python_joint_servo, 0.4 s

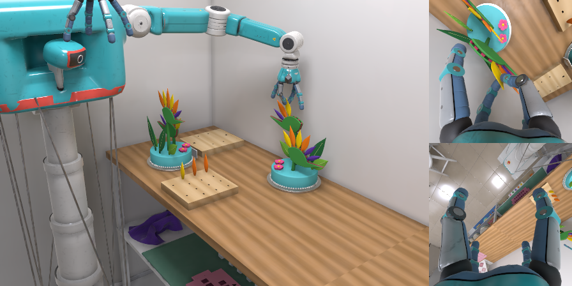R joints 105 18 -51 70 97 -115 -12, 419 21 604, 0 0 -100, 0 100 0, 126, tips 0 -73 123, 72 0 123, 0 72 123, -72 0 123. L joints -3 88 -10 65 -88 79 -116, 273 748 290, -4 1 -100, 0 -100 -1, 2, tips 0 9 123, 75 0 122, 0 -7 124, -76 0 122. Torso joints 682. Base. Camera 1397 -325 738, -77 52 -37, 56 83 -1
right.servo_j([1.830, 0.308, -0.883, 1.217, 1.691, -2.008, -0.208])
right.gripper.move(0.126)
right.move_thumb(0.000, -0.073, 0.123)
right.move_index(0.072, 0.000, 0.123)
right.move_middle(0.000, 0.072, 0.123)
right.move_ring(-0.072, 0.000, 0.123)
left.servo_j([-0.054, 1.535, -0.171, 1.129, -1.532, 1.387, -2.028])
left.gripper.move(0.002)
left.move_thumb(0.000, 0.009, 0.123)
left.move_index(0.075, 0.000, 0.122)
left.move_middle(0.000, -0.007, 0.124)
left.move_ring(-0.076, 0.000, 0.122)
torso.move(0.682)
base.move(0.000, 0.000, 0.000)

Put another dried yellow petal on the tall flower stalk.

right.servo_j([1.829, 0.309, -0.882, 1.220, 1.692, -2.008, -0.206])
left.servo_j([-0.128, 1.587, -0.123, 1.165, -1.480, 1.385, -2.022])
left.gripper.move(0.023)
left.move_thumb(0.000, 0.019, 0.123)
left.move_index(0.089, 0.000, 0.114)
left.move_middle(0.000, -0.019, 0.123)
left.move_ring(-0.088, 0.000, 0.115)
